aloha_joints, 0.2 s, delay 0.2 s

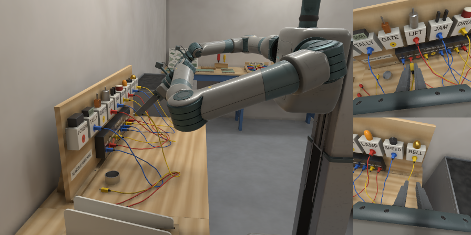R joints 87 84 -93 110 61 -46 38, 649 -546 258, 70 -1 -71, 0 -100 1, 24. L joints 71 19 -78 113 30 -96 79, 680 4 232, 71 -5 -70, -7 -100 0, 12. Torso joints 787. Base. Camera 439 1114 583, 8 -95 -31, -100 -8 1
[1.237, 0.334, -1.353, 1.976, 0.520, -1.678, 1.374, 0.09, 1.522, 1.464, -1.622, 1.923, 1.071, -0.806, 0.667, 0.19, 0.787, 0.000, 0.000, 0.000]

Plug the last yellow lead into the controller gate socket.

[1.213, 0.093, -1.416, 1.725, 0.435, -1.657, 1.435, 0.00, 1.523, 1.464, -1.621, 1.925, 1.070, -0.808, 0.668, 0.19, 0.786, 0.000, 0.000, 0.000]
